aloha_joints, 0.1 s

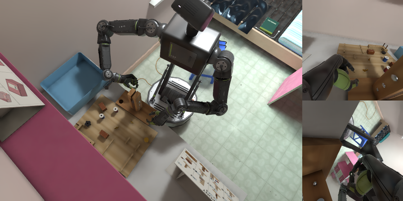R joints 50 71 -77 105 133 -75 141, 306 -185 87, 7 98 -19, -81 -6 -59, 4, tips 18 32 107, 18 59 108, 7 44 67, -10 41 60, -22 40 55. L joints 23 25 -43 121 19 -65 80, 450 -7 110, 10 -70 -71, -99 -14 0, 15, tips 15 -25 124, 15 -68 125, 7 -43 74, -10 -40 66, -21 -39 59. Torso joints 405. Base. Camera 732 161 1261, -31 -18 -93, -50 86 1
[0.404, 0.438, -0.744, 2.115, 0.332, -1.129, 1.398, 0.16, 0.015, -0.025, 0.124, 0.015, -0.068, 0.125, 0.007, -0.043, 0.074, -0.010, -0.040, 0.066, -0.021, -0.039, 0.059, 0.866, 1.234, -1.336, 1.830, 2.323, -1.302, 2.459, 0.05, 0.018, 0.032, 0.107, 0.018, 0.059, 0.108, 0.007, 0.044, 0.067, -0.010, 0.041, 0.060, -0.022, 0.040, 0.055, 0.405, 0.000, 0.000, 0.000]

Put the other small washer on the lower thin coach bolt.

[0.411, 0.429, -0.748, 2.105, 0.330, -1.132, 1.397, 0.15, 0.015, -0.025, 0.124, 0.015, -0.067, 0.125, 0.007, -0.043, 0.074, -0.010, -0.040, 0.066, -0.022, -0.039, 0.058, 0.865, 1.231, -1.335, 1.816, 2.328, -1.310, 2.451, 0.01, 0.018, 0.034, 0.105, 0.019, 0.056, 0.106, 0.007, 0.044, 0.067, -0.010, 0.041, 0.060, -0.021, 0.040, 0.054, 0.405, 0.000, 0.000, 0.000]
